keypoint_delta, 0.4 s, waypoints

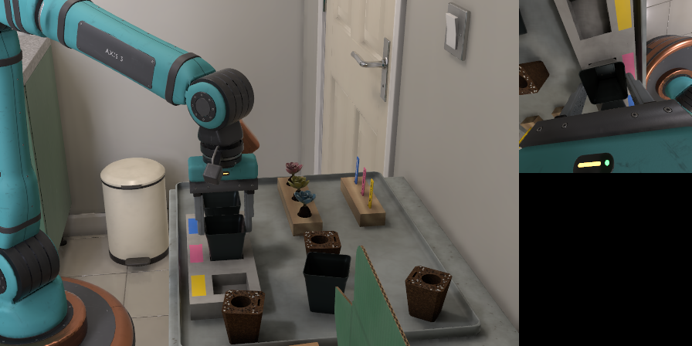R -63 566 1051, 0 100 0, -99 0 -11, 69. Camera 651, 0 41 91, 100 1 0

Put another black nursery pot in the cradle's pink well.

R500500500516500502484500498
